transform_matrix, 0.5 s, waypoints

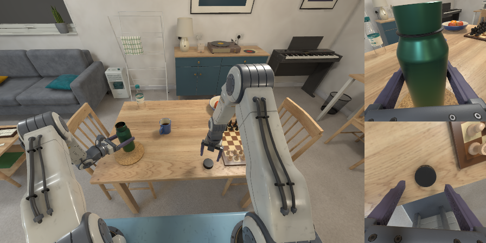R 695 -175 87, 0 0 -100, -43 -90 -1, 80. L 819 284 140, 77 -60 -21, -61 -79 0, 69. Camera 244 -4 763, 74 -3 -67, -5 -100 0
right matrix: 0.901 -0.434 0.004 0.695 -0.434 -0.901 0.004 -0.175 0.002 -0.005 -1.000 0.087; gripper: 0.080
left matrix: 0.166 -0.612 0.774 0.819 -0.123 -0.791 -0.599 0.284 0.978 0.004 -0.207 0.140; gripper: 0.069

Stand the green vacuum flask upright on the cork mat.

left matrix: 0.168 -0.608 0.776 0.817 -0.125 -0.794 -0.595 0.292 0.978 0.003 -0.209 0.103; gripper: 0.059
